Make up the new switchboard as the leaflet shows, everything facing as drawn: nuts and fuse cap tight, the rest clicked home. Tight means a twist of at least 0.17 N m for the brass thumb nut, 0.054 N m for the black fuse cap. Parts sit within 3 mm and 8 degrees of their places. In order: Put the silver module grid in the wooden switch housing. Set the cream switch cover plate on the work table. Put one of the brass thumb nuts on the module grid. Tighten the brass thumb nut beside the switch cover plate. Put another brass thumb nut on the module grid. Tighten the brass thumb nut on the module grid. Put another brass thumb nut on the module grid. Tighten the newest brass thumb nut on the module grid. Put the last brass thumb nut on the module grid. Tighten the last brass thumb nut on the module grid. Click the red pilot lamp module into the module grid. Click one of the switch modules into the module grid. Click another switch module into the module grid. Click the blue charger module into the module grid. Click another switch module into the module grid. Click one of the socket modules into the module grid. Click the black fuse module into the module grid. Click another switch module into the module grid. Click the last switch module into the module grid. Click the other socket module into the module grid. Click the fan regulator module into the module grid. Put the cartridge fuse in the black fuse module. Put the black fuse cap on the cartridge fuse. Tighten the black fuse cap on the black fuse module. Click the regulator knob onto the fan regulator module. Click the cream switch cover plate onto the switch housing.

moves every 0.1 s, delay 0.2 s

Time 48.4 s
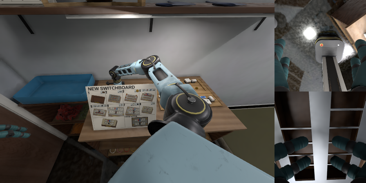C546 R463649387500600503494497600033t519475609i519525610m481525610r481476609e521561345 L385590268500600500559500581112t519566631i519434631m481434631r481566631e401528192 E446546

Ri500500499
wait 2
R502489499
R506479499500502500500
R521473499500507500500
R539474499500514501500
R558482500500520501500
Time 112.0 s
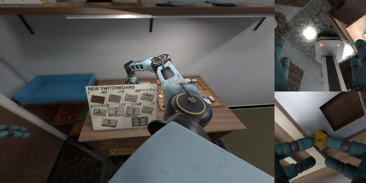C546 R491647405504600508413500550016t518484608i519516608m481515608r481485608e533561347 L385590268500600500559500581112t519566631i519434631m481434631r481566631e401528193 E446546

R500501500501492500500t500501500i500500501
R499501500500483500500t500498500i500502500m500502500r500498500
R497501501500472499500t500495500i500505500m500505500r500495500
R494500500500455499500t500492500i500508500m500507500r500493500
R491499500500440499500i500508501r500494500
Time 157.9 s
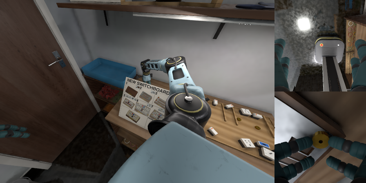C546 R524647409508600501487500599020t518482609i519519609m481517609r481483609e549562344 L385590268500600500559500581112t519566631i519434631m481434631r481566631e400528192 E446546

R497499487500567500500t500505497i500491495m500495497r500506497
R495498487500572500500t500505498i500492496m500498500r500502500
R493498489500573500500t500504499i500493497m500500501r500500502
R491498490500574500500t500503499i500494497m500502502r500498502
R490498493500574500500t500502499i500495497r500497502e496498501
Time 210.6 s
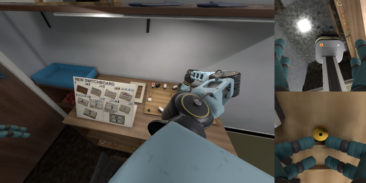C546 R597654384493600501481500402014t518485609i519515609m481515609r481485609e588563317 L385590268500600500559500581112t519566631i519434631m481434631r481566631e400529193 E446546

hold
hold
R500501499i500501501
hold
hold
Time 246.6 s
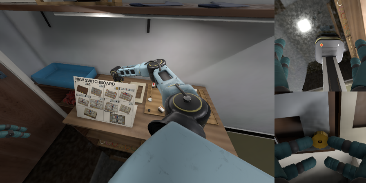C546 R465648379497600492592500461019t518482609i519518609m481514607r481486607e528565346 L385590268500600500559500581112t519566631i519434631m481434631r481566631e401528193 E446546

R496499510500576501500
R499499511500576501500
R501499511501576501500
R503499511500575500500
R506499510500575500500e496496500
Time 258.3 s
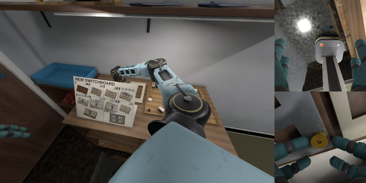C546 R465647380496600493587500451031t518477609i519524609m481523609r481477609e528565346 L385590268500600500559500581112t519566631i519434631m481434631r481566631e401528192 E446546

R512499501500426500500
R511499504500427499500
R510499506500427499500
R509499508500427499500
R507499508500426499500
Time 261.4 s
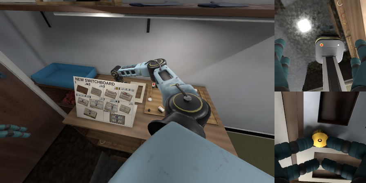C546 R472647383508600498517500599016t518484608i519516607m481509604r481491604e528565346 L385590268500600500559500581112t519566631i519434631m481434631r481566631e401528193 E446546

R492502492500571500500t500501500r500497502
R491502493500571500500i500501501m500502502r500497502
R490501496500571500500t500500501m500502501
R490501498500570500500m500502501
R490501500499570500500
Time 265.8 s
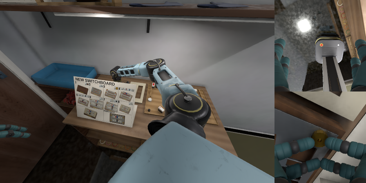C546 R461647383492600499520500402013t518485607i519514606m481507605r481492605e527565346 L385590268500600500559500581112t519566631i519434631m481434631r481566631e401528193 E446546

R502504503499522500500
R502504503500519500500
R502505502500515501500
R502505501500510501500
hold
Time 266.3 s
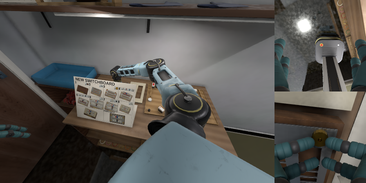C546 R461647385492600501489500401014t518485607i519515607m481510607r481490607e527565346 L385590268500600500559500581112t519566631i519434631m481434631r481566631e401528193 E446546

hold
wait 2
R502504500t500501500i500499500
R502502500t500501500i500499500
Rt500498500i500502500m500502500r500498500
Rt500495500i500504500m500505500r500495500
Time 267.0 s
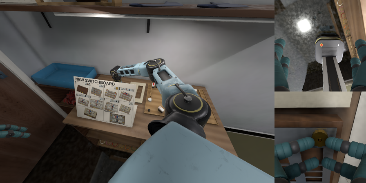C546 R461647385492600502481500402014t518485607i519515607m481510607r481490607e527565346 L385590268500600500559500581112t519566631i519434631m481434631r481566631e401528193 E446546

R502503499t500491501i500509501m500512501r500488501
R501504499t500490502i500511503
R501503499t500495502i500511504m500509502r500491502
Rt500499501i500503502
Rt500500502m500503501r500497501
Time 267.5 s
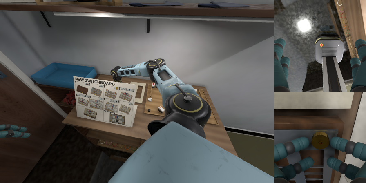C546 R462648385491600501480500402030t518477608i519523608m481519608r481480608e527565346 L385590268500600500559500581112t519566631i519434631m481434631r481566631e401528193 E446546

Ri500501502
hold
Ri500500502
Rt500511500i500488501m500488500r500512500
Rt500512500
Ri500488500
Rt500502497i500496496m500497496r500503496
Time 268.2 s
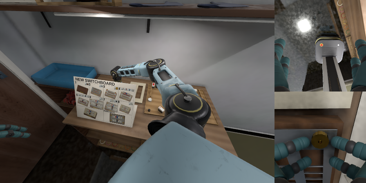C546 R462648385492600502480500402023t518481609i519520609m481519609r481481609e527565346 L385590268500600500559500581112t519566631i519434631m481434631r481566631e401528193 E446546

Rt500507493i500488490m500493492r500507492
Rt500510489i500484485m500490488r500511488
Rm500490491
Rt500513492i500482487m500491495r500509494
R501500500501502500500i500483488m500494498r500505498
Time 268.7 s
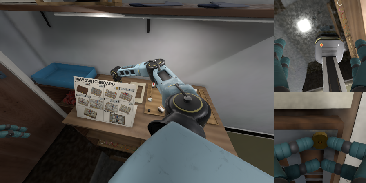C546 R462648385492600501480500402017t518483607i519516607m481506601r481494601e527565346 L385590268500600500559500581112t519566631i519434631m481434631r481566631e401528193 E446546

R501501500500505500500i500483489
R501503501500509500500t500509495i500486492m500496499r500504499
R502503501500515500500t500507497i500488494m500499500r500502500
R502503502500519500500t500505498i500491496m500501501r500499501
R502503503500523500500t500503499i500494498m500504502r500497502
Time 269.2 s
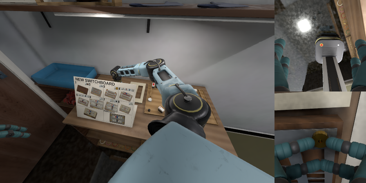C546 R462648386492600502475500403014t518485606i519515606m481505603r481494603e527565346 L385590268500600500559500581112t519566631i519434631m481434631r481566631e401528193 E446546

R503503503500525501500t500501501i500498501m500506504r500494504
R503504503501526501500
R503504503501525501500t500502501i500497500m500503502r500497502
R503505503500523500500t500503500i500496500m500500501r500500499
R503505503500520500500m500499499r500502499
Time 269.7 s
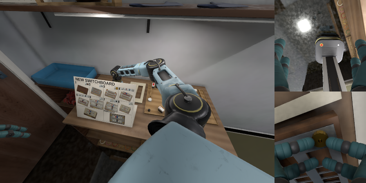C546 R462647387493600505447500415014t518485607i519515607m481511607r481489607e527565346 L385590268500600500559500581112t519566631i519434631m481434631r481566631e400528193 E446546

R503505502500517500500t500503500i500495499m500498499
R502505501501513500500t500504499i500494498m500498498r500502499
hold
Rt500505499i500493498m500497498r500503498
hold
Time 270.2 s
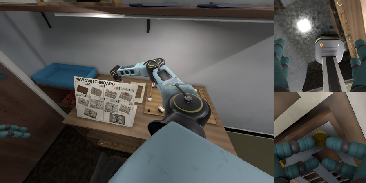C546 R463647388495600506428500431013t518485607i519515606m481510606r481491606e527565346 L385590268500600500559500581112t519566631i519434631m481434631r481566631e400529193 E446546

Ri500492497r500503498
R501506500500500501500t500506498i500491496m500497499r500503499
hold
Rt500507497i500489495m500497498r500503498
hold
R501505500t500506498i500491496
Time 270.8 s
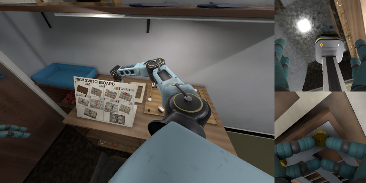C546 R463647388494600506427500432013t518486607i519515607m481507604r481494604e526565347 L385590268500600500559500581112t519566631i519434631m481434631r481566631e400529194 E446546

R501504499t500502500i500497499m500499500r500501500
R501502499t500499500i500501500m500501500r500499500
R500501499501498500500t500497500i500503500m500504501r500496501
R500501499501495500500t500494500i500506500m500506500r500494500
R500500498501489500500t500490502i500510503m500513503r500487503
R499500497500483500500t500490502m500512503r500487503
R498498496500478500500t500496501i500505502m500510503r500489503
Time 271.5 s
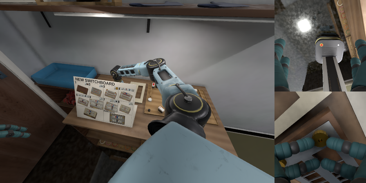C546 R463647388494600506428500431017t518483607i519517606m481509605r481491605e527565346 L385590268500600500559500581112t519566631i519434631m481434631r481566631e401528193 E446546

R498498495500475500500t500500501i500500501m500506502r500493502e497499500
R498499495500474500500e496498500
R498499495500473500500i500499500m500502501r500498501
R499499494500473500500r500499501
R499499494500473500500
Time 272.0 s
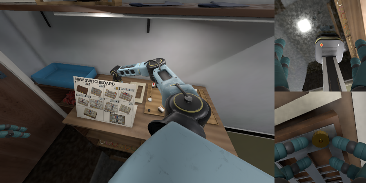C546 R462647387493600504450500413031t518477609i519524609m481522608r481478608e527564346 L385590268500600500559500581112t519566631i519434631m481434631r481566631e401528192 E446546

R500499494500473500500
R500499494500473500500
R500499494500473500500
R500499494500473500500
R500499494500473500500
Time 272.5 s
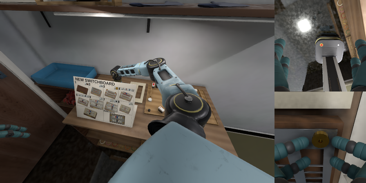C546 R462647385492600501485500401030t518477609i519523609m481523609r481477609e527564346 L385590268500600500559500581112t519566631i519434631m481434631r481566631e401528192 E446546

R501499494500473500500
R501499494500474500500
R502499494500475500500
R501500495500480500500
R501501497500485500500
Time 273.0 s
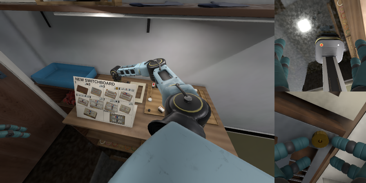C546 R462647383492600498522500402030t518477609i519523609m481523609r481476609e528565346 L385590268500600500559500581112t519566631i519434631m481434631r481566631e401528192 E446546

R501502498500491500500
R501503498
hold
hold
Rt501499501
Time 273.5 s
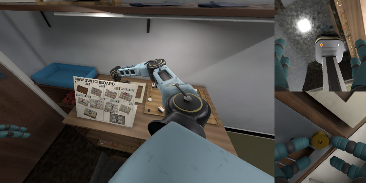C546 R462648382492600497541500409030t518477609i519523609m481523609r481476609e528565346 L385590268500600500559500581112t519566631i519434631m481434631r481566631e401528192 E446546

Ri500501501
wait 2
Rt500511501i500489501m500489500r500512500
hold
R501502499t499509500i500491500m500491500r500509500
Rt499502497i500495495m500496496r500503496
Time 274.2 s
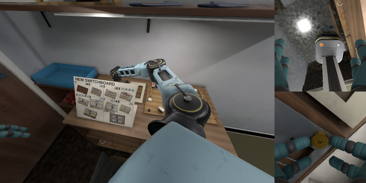C546 R462648382493600497542500409022t519481609i519520609m481519609r481481609e527565346 L385590268500600500559500581112t519566631i519434631m481434631r481566631e401528193 E446546

Rt500506492i500488488m500492491r500508491
Rt500510489i500483484m500488487r500512487
Ri500484487m500490491r500510490
Rt500513493i500483489m500492496r500508496
R501501499500502501500i500484491m500495499r500505499
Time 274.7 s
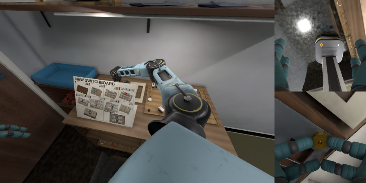C546 R462648382493600497542500409017t519483607i519516606m481506600r481494601e527565346 L385590268500600500559500581112t519566631i519434631m481434631r481566631e401528193 E446546

R500502500500505501500t500511495i500488495m500498501r500503501
R500503500500510500500t500507497i500490495m500500501r500500501
R500503501499515500500t500505499i500492497m500502502r500498502
R500504502499520500500t500503500i500495499m500505503r500495503
R500504503500524501500t500501501i500499501m500507504r500493504
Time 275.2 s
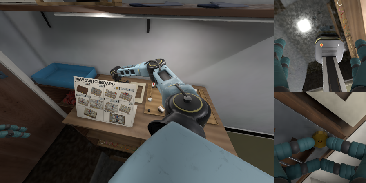C546 R462647383492600497537501407014t519485607i519515607m481506603r481494603e527565346 L385590268500600500559500581112t519566631i519434631m481434631r481566631e401528193 E446546

R500504503500526501500
R501505504500527501500t500503500i500496500m500501501r500499501
R501505504499526500500t500504499m500498499r500502499
R502505503500524500500i500495500m500497499r500503498
R502505503500521500500t500504499m500497498r500503498
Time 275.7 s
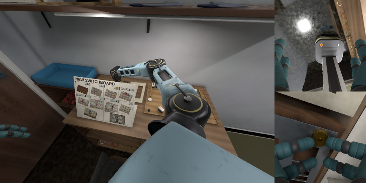C546 R461647384492600500507501400014t519485607i519515606m481512607r481488607e527565346 L385590268500600500559500581112t519566631i519434631m481434631r481566631e401528193 E446546

R502505502500518501500t500505499i499494499m500497499r500503499
R502505502500513501500
Rt500505498i499493498m500497499r500503499
R502506500t500506498i499492498m500497499
Rt500507497i499491497m500497498r500503498
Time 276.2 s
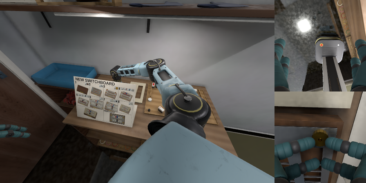C546 R461647386492600502482501402013t518486607i519515607m481508605r481492605e527565346 L385590268500600500559500581112t519566631i519434631m481434631r481566631e401528193 E446546

Ri499490496r500503498
hold
Rt500506497i499492497m500498499
Rt500502499i500497499m500499500r500501500
Rt500499500i500501500m500501500r500498500
Rt500497500i500503500m500503500r500496500
Rt500494501i500506501m500505500r500494500
Rt500489503i500511504m500514503r500487503
Rt500487503i500511504m500514504r500487504
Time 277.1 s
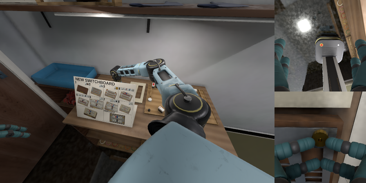C546 R461647386492600502482501402013t518485606i519515606m481507605r481492605e527565346 L385590268500600500559500581112t519566631i519434631m481434631r481566631e401528193 E446546

R501500499500501501500t500490503i500510504m500512504r500489504
Rt500492503i500509504m500507502
Ri500508503m500504501r500496501
Rt500493502i500508503
hold
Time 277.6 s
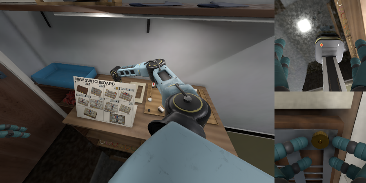C546 R462648385492600502481500402033t518475609i519524609m481522608r481478609e527565346 L385590268500600500559500581112t519566631i519434631m481434631r481566631e401528193 E446546

Ri500508503
Ri500508503
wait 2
R502492499t500493502i500509504m500501501r500499501
R505482499500500500500
R521476498500498500500i500504502
R541476496500494500500t500500499i500498498
R563483494500491500500t500502498i500496497
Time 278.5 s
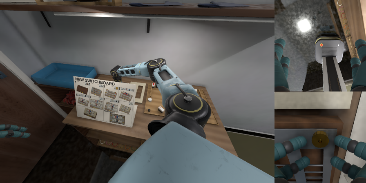C546 R462646385492600502481500402039t518473611i519528613m481524609r481475609e529564346 L385590268500600500559500581112t519566631i519434631m481434631r481566631e401528193 E446546

R577490492500489500500
R585495492499488499500i500498498
R587498491499488499500
R588498491499488499500t500501500
R589498491499487499500
